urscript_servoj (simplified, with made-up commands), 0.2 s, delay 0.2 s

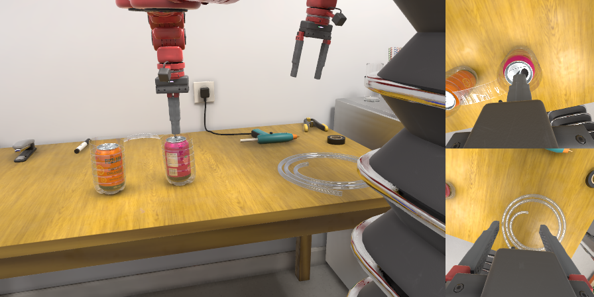R joints 38 33 -24 3 15 -34 4, 707 -131 270, 6 16 -98, 18 -97 -15, 70. L joints 51 31 -29 -1 3 -29 -4, 670 247 149, 0 0 -100, -18 -98 0, 0. Torso joints 698. Camera -276 307 391, 94 -18 -30, -20 -98 -3
right: servoj([0.6634, 0.5695, -0.4245, 0.0565, 0.2600, -0.5961, 0.0736])
right: rq_move(33)
left: servoj([0.8840, 0.5408, -0.5021, -0.0212, 0.0447, -0.5035, -0.0642])
left: rq_move(255)
set_torso([0.698])

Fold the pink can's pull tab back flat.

right: servoj([0.8134, 0.5973, -0.4574, 0.0378, 0.2075, -0.6114, 0.2589])
left: servoj([0.8611, 0.5356, -0.4796, -0.0283, 0.0305, -0.4914, -0.0873])
set_torso([0.699])
